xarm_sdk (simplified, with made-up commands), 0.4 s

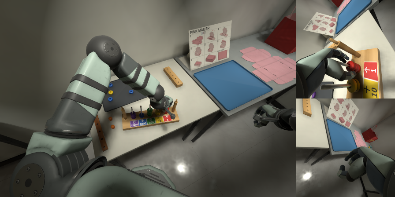R 478 -310 236, 0 1 -100, 99 -14 0, 9, tips 15 24 91, 15 55 91, 5 37 62, -9 34 55. L 504 52 80, 0 0 -100, -97 25 0, 39, tips 13 -13 104, 20 -64 106, 5 -65 105, -8 -34 53. Base. Head 21 54. Camera 123 24 692, 54 21 -81, 35 -94 0
right.set_servo_cartesian([477.6, -310.3, 236.5, 180.0, -0.3, 81.8])
right.set_gripper_position(97)
right.move_thumb(14.7, 24.1, 90.7)
right.move_index(15.0, 55.0, 91.3)
right.move_middle(5.4, 36.7, 62.0)
right.move_ring(-8.6, 34.1, 55.3)
left.set_servo_cartesian([504.0, 51.9, 80.0, -179.8, 0.2, -104.6])
left.set_gripper_position(407)
left.move_thumb(12.7, -13.4, 104.3)
left.move_index(20.2, -64.5, 105.6)
left.move_middle(4.9, -64.6, 105.2)
left.move_ring(-8.3, -34.2, 52.6)
base.move(0.0, 0.0, 0.0)
head.move(20.6, 54.4)

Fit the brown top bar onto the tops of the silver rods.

right.set_servo_cartesian([477.6, -310.4, 236.5, 180.0, -0.3, 81.8])
right.move_thumb(14.3, 23.9, 90.7)
right.move_index(15.0, 55.1, 91.3)
right.move_middle(5.4, 37.0, 61.2)
right.move_ring(-8.6, 34.1, 55.4)
left.set_servo_cartesian([503.1, 52.0, 139.5, -179.8, 0.2, -104.6])
left.set_gripper_position(412)
left.move_thumb(12.7, -13.1, 104.0)
left.move_middle(4.9, -64.8, 105.0)
left.move_ring(-8.3, -33.4, 54.9)
base.move(0.0, 0.2, 0.0)
head.move(20.4, 54.3)
